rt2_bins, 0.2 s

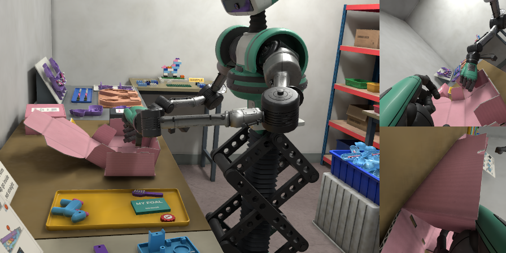R 509 -85 36, 82 -14 -56, 14 99 -5, 0, tips 20 39 106, 20 49 107, 7 45 63, -10 43 56, -22 42 51. L 474 221 153, 18 -62 -76, -4 77 -64, 30, tips 15 -16 107, 16 -78 108, 7 -44 74, -10 -40 66, -21 -39 60. Base. Camera 545 1434 495, -18 -95 -25, -98 17 6

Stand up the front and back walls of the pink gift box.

0 128 128 128 128 128 128 255 128 127 129 128 129 129 128 129 127 127 129 127 128 128 127 129 141 109 126 127 126 175 128 128 128 128 128 128 128 128 128 128 128 128 128 128 128 128 128 128
